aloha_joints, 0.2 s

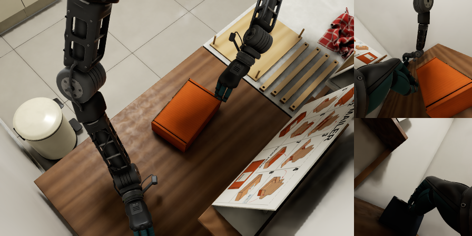R joints 5 28 -35 45 61 58 -12, 520 -432 83, 84 -20 -50, 48 -13 87, 1, tips 15 35 125, 21 51 126, 4 52 126, -13 50 122. L joints -21 37 -43 117 -134 25 137, 225 13 141, 12 -31 -94, -35 87 -33, 0, tips 14 -40 125, 22 -49 125, 4 -50 125, -12 -51 121. Torso joints 591. Base. Camera 580 -443 1079, -34 27 -90, 53 84 5
[-0.365, 0.644, -0.744, 2.038, -2.337, 0.442, 2.396, 0.00, 0.014, -0.040, 0.125, 0.022, -0.049, 0.125, 0.004, -0.050, 0.125, -0.012, -0.051, 0.121, 0.084, 0.487, -0.610, 0.793, 1.063, 1.016, -0.210, 0.01, 0.015, 0.035, 0.125, 0.021, 0.051, 0.126, 0.004, 0.052, 0.126, -0.013, 0.050, 0.122, 0.591, 0.000, 0.000, 0.000]

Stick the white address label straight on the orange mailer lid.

[-0.365, 0.644, -0.744, 2.038, -2.337, 0.442, 2.396, 0.00, 0.015, -0.043, 0.124, 0.021, -0.051, 0.125, 0.004, -0.050, 0.125, -0.012, -0.051, 0.121, 0.085, 0.487, -0.610, 0.792, 1.063, 1.015, -0.209, 0.00, 0.016, 0.047, 0.121, 0.020, 0.046, 0.124, 0.004, 0.050, 0.124, -0.013, 0.048, 0.122, 0.591, 0.000, 0.000, 0.000]
